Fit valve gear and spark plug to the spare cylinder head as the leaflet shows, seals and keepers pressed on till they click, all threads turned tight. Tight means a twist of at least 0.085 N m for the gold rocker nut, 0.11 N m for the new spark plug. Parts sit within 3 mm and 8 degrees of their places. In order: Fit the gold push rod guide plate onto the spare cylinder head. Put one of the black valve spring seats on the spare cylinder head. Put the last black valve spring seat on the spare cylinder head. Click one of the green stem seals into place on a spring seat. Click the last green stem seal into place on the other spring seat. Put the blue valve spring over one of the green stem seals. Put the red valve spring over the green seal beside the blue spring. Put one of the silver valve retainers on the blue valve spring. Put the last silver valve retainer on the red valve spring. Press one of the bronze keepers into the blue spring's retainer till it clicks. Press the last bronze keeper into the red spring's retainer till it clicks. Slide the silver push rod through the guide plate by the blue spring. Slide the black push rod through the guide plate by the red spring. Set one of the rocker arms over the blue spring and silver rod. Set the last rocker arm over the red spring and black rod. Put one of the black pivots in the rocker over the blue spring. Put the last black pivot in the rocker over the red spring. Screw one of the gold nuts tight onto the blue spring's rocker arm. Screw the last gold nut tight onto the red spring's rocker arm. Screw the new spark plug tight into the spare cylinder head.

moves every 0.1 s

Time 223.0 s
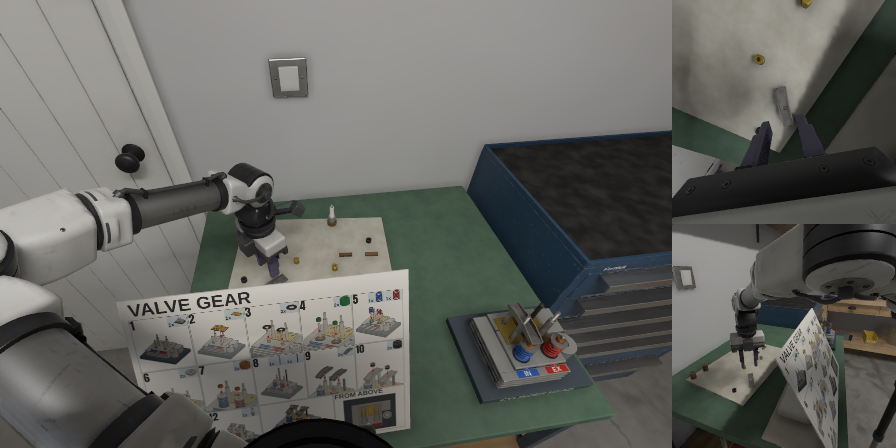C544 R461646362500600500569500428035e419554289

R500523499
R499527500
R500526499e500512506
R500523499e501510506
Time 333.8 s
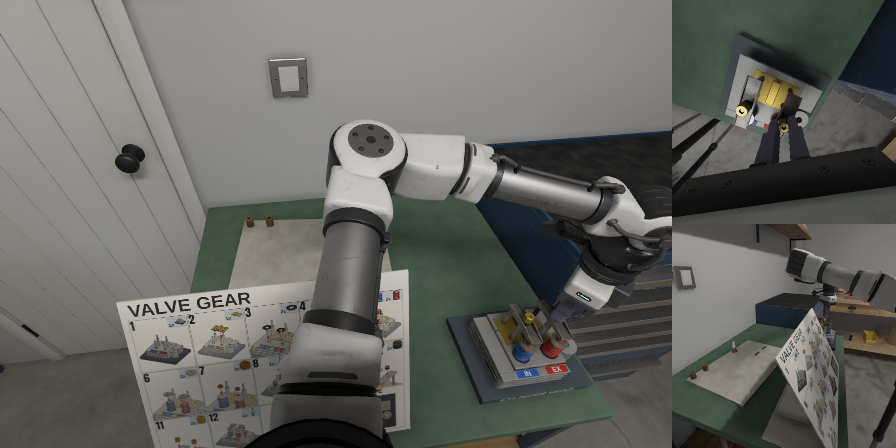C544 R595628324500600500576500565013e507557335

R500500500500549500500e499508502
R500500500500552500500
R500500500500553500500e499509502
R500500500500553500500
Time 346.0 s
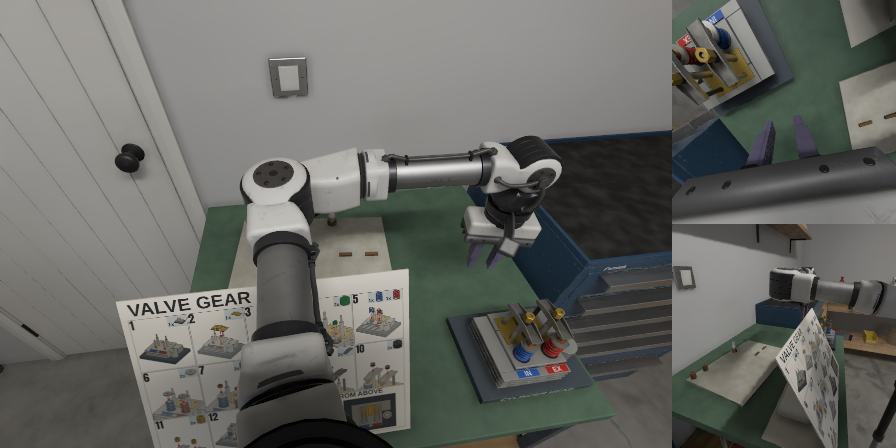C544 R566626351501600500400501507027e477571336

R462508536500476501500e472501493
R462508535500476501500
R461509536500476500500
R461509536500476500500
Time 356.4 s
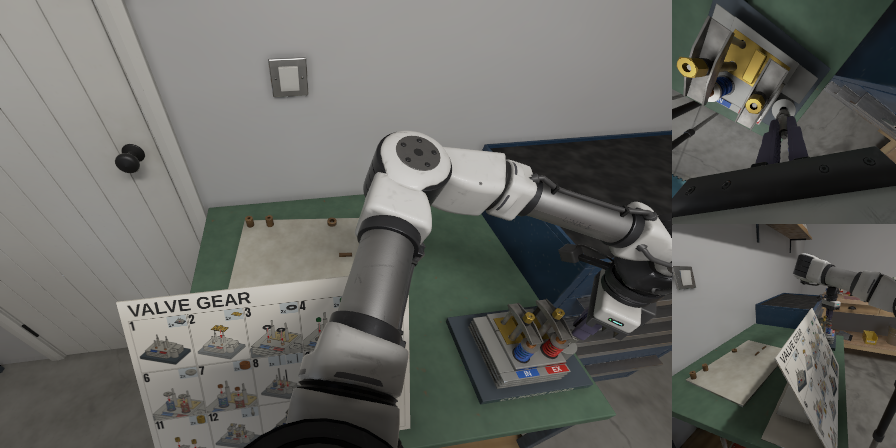C544 R607637320500600500558500581011e520560333

R500507500
R500506500
hold
hold
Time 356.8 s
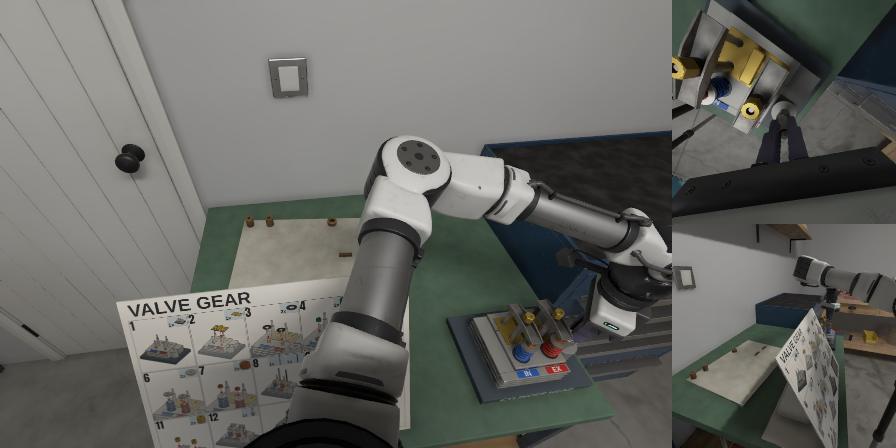C544 R607640320500600500558500581011e520562334

hold
R500502500
R500504500
R500504500
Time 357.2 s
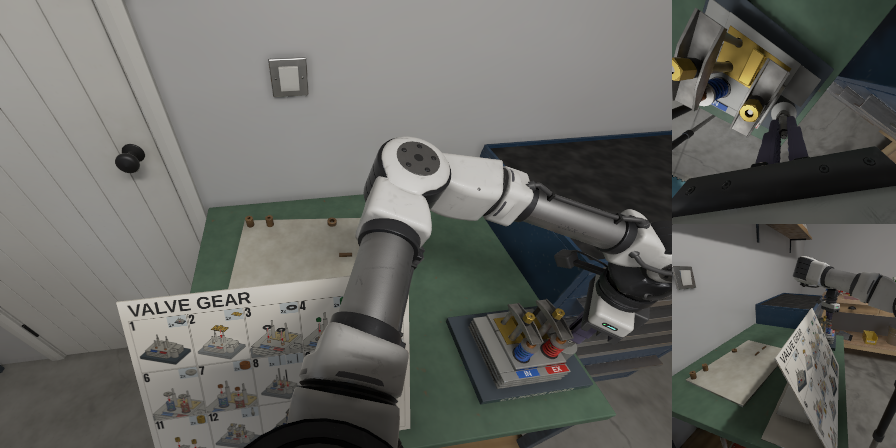C544 R607640320500600500558500581011e520562334

R500502500
hold
hold
R500502500500515500500
R500502500500532500500e499504501
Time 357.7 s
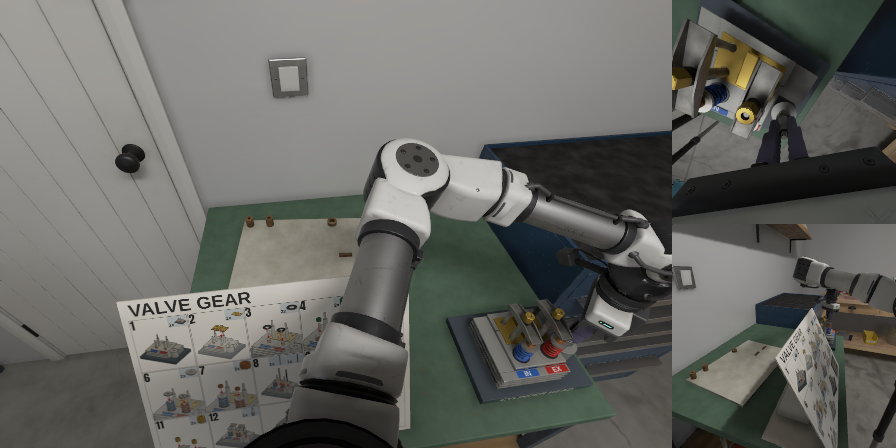C544 R607640320500600500570500571011e520563334

R500502500500544500500
R499502500501550500500e499504501
R499502500501553500500
R499502500500554500500e500505501
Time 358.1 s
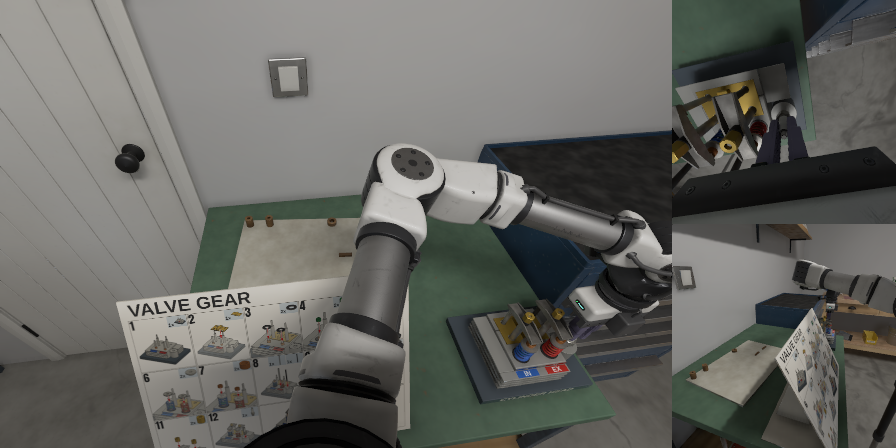C544 R607640320500600500600500506011e519565334

R499502500501554500500
R499502500501554500500
R499502500500554501500e499506501
R499502500500554501500
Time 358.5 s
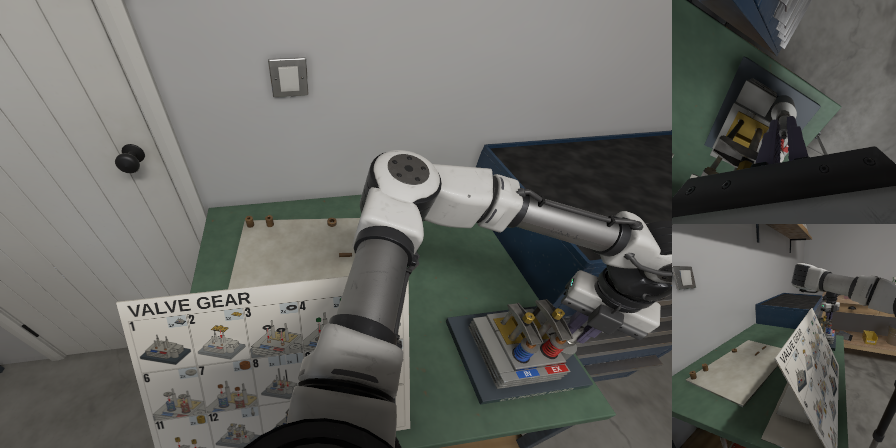C544 R607641320500600500574500433011e519568335

R499502500501553501500e498505501
R499502501501553501500e498504501
R499502501500554501500e501503500
R499502501500554501500
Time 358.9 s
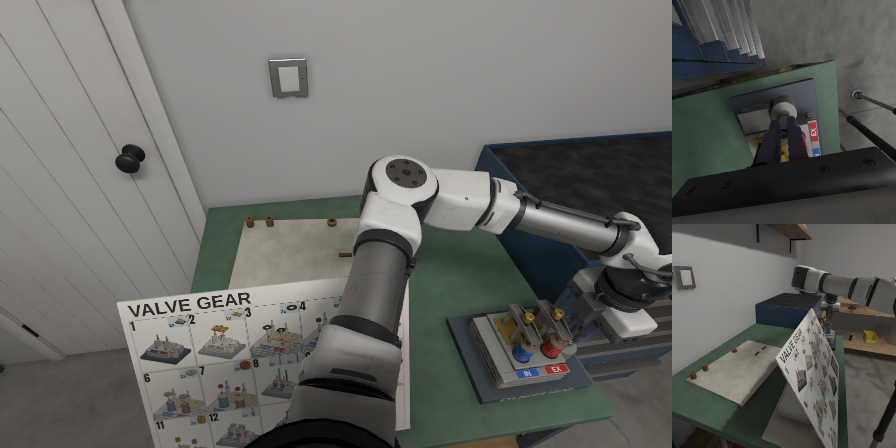C544 R607640320500600500504500400011e519569335

R499502501501554500500e498504501
R499502501501554500500
R499502501501553501500e500502500
R499502501501553501500
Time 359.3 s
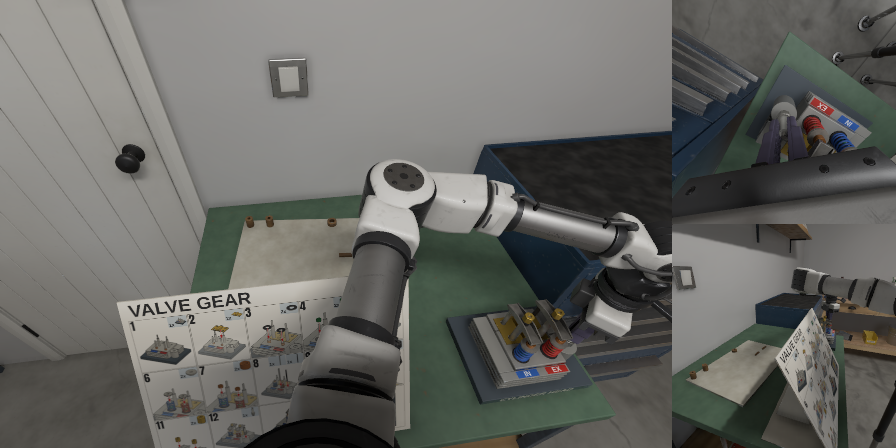C544 R607640320500600499431500427011e519571335

R499502501501554501500e500502500
R499502501501554501500
R500502501501554500500e501502500
R500502501501554500500
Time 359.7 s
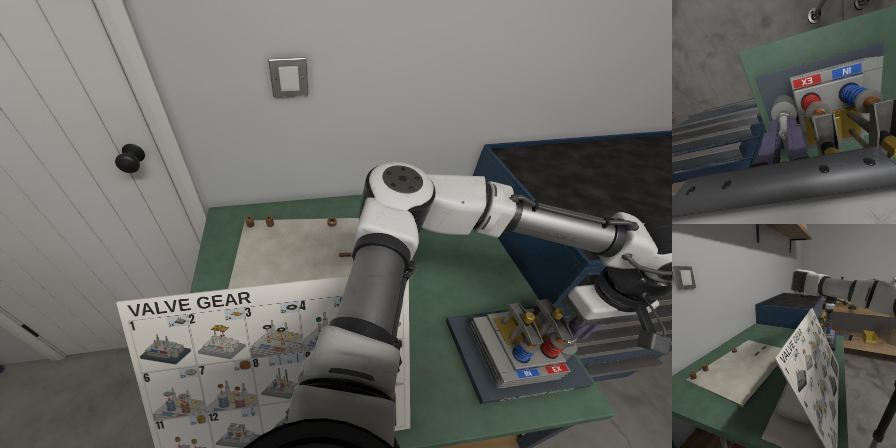C544 R607640320500600499400500499011e519573336

R500502501501554500500e500501500
R500502501501553500500
R500502501501553500500e500502500
R500502501501552500500
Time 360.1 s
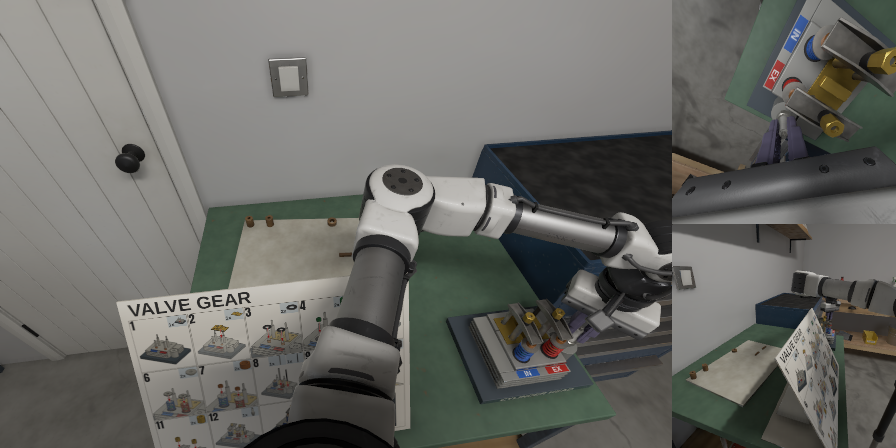C544 R607640320500600499428500570011e519573336

R500502501501545500500e500501500
R500502500501535500510
R500502500501520500508
hold
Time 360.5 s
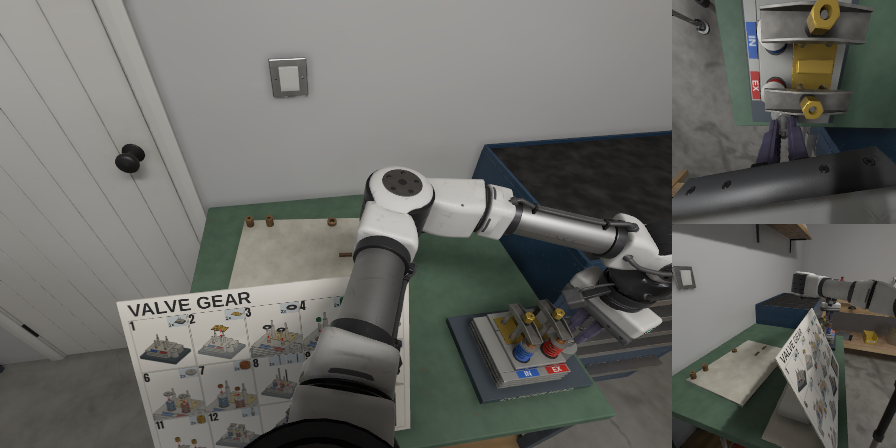C544 R607641320500600500463500593011e519574335

hold
hold
R500501500500501499500
hold
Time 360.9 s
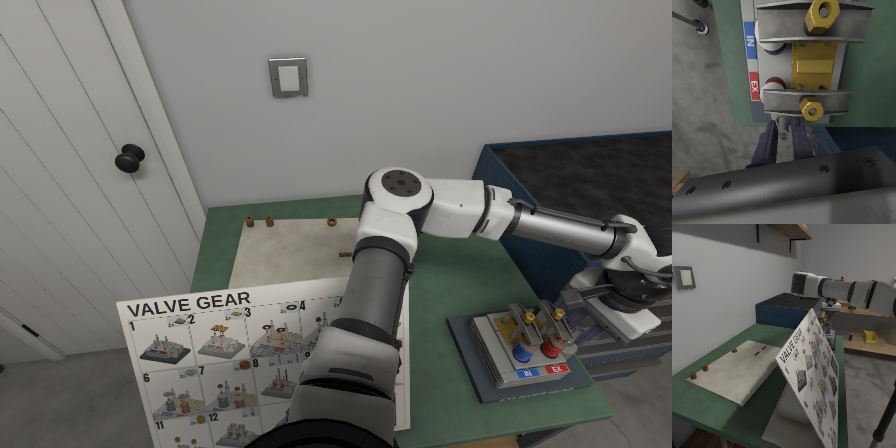C544 R607641320500600500464500593019e519574336

hold
R500500500501497500500
R500500500500485500500
R500500500500471500500e500498500
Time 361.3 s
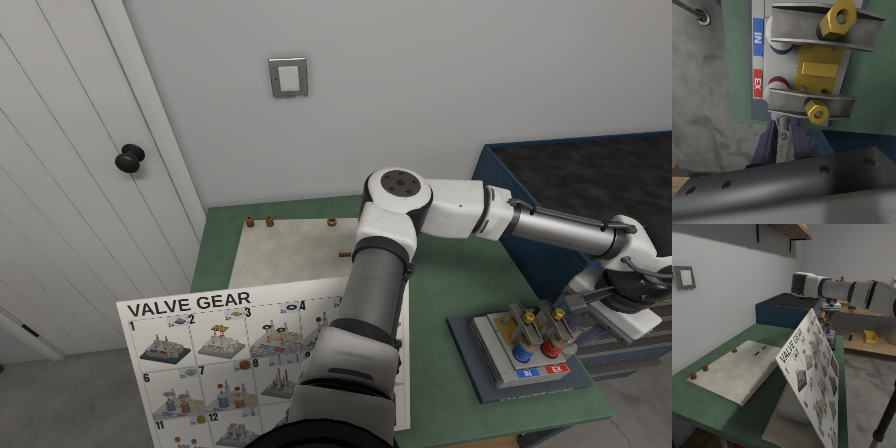C544 R607641320500600500450500587019e518575336

R499500501500458500500e500496500
R500500500500451500500e502495499
R500500500500449500500
R500500500500449500500e499498500
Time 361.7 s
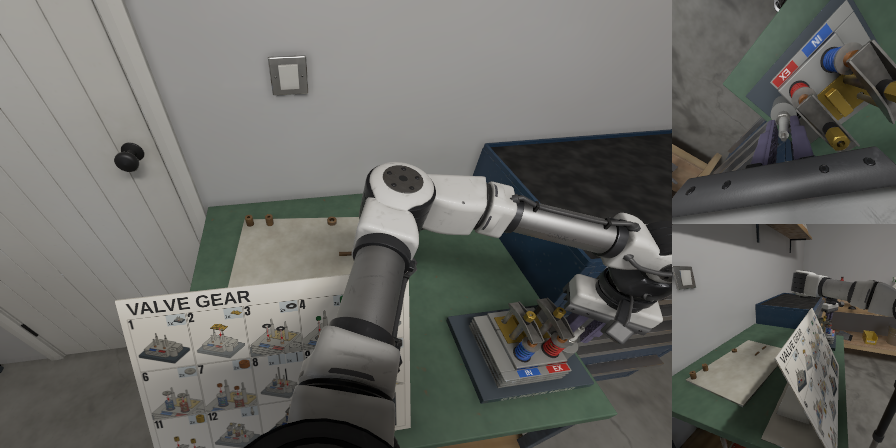C544 R607640320500600500405500532019e519573335

R500499500500448499500
R500500500500448500500e499496500
R500500500500448500500
R500500500500449500500e502496499
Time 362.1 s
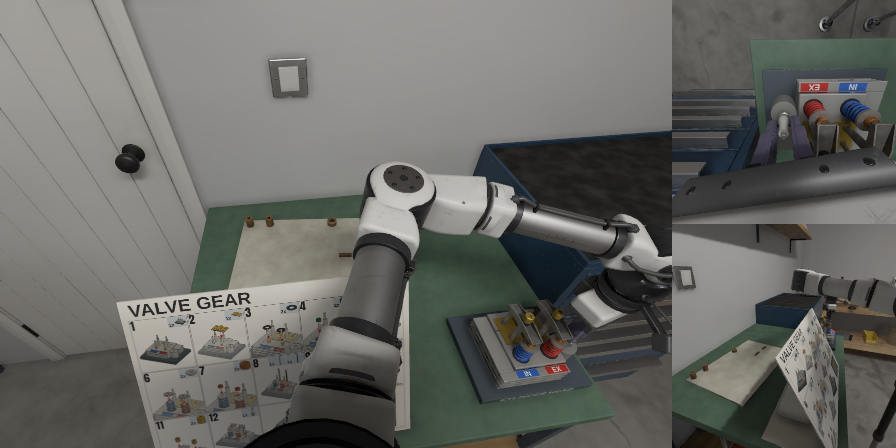C544 R607641320500600500406500465019e519572335

R500500500500449499500
R500500500500448499500e499496500
R500500500499448500500
R500500500499448500500e502495499
